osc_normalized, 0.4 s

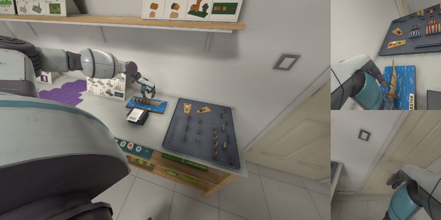R 648 -245 497, 0 0 -100, 100 0 0, 119, tips 21 -14 152, 30 130 154, 6 130 155. L 549 667 110, -9 2 -100, -92 37 9, 16, tips 21 -34 154, 23 -87 155, 9 -54 92. Base. Head 48 44. Camera 175 62 640, 49 53 -70, 74 -68 0

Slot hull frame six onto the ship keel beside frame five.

[0.000, 0.000, 0.000, 0.000, 0.000, 0.000, -1.00, 0.000, 0.000, 0.000, 0.000, 0.000, 0.000, 0.000, 0.000, 0.000, 0.238, -0.492, 0.099, -0.027, -0.038, -0.124, 0.75, 0.000, 0.000, 0.000, 0.002, 0.026, 0.000, 0.000, 0.000, 0.000, 0.000, 0.000, 0.000, 0.000, 0.000]
